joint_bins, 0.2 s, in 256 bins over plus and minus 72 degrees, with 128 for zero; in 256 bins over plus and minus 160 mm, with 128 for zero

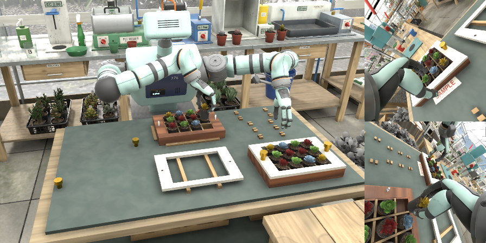R joints 116 33 -58 114 104 -102 94, 432 107 135, 1 -1 -100, 70 71 0, 32, tips 13 14 105, 18 57 106, 3 58 105. L joints 83 93 -41 109 108 -90 67, 580 336 132, 0 0 -100, -100 0 0, 50, tips 13 -8 105, 18 -71 106, 4 -70 106. Torso joints 99. Base. Camera 1497 -202 699, -85 17 -49, 20 98 0

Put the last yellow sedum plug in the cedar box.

126 124 124 129 121 130 132 53 128 128 128 128 128 128 128 128 128 128 128 128 128 128 128 128 157 128 128 128 128 128 128 128 128 128 128 128 128 128
